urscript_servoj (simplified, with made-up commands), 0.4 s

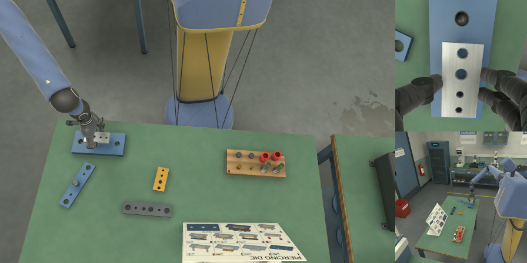R joints 103 84 -137 115 -58 -13 -52, 462 -605 92, 0 0 -100, -98 19 1, 46, tips 0 -35 176, 15 33 177, -15 33 177. Torso joints 934. Base. Camera 1015 -319 1323, -39 13 -91, 15 99 7
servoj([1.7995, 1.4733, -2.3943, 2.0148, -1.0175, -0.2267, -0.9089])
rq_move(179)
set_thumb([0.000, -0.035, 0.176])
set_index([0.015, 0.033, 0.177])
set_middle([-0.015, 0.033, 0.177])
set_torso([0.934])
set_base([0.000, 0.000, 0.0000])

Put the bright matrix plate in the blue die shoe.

servoj([1.7899, 1.4580, -2.3953, 2.0013, -1.0161, -0.2241, -0.9052])
rq_move(203)
set_thumb([0.000, -0.009, 0.167])
set_index([0.015, 0.012, 0.171])
set_middle([-0.015, 0.013, 0.171])
